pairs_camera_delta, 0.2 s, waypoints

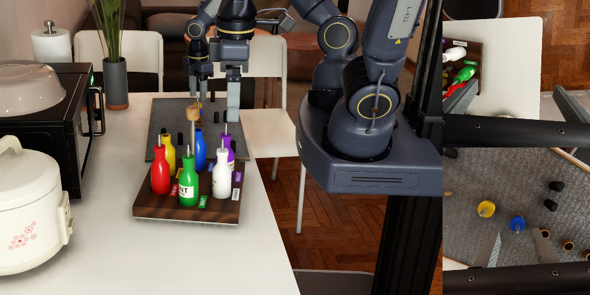R -76 -171 1802, -2 90 44, 59 36 -72, 46. L 22 -83 992, -2 90 44, -3 44 -90, 110. Base. Camera 1474, 2 -90 -44

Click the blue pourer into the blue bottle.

R: position x=+0 y=+2 z=+2 rotation rx=+0.2 ry=+0.0 rz=+0.1 | L: position x=+0 y=+0 z=+0 | base forward=+0 left=+0 turn_left=+0.0
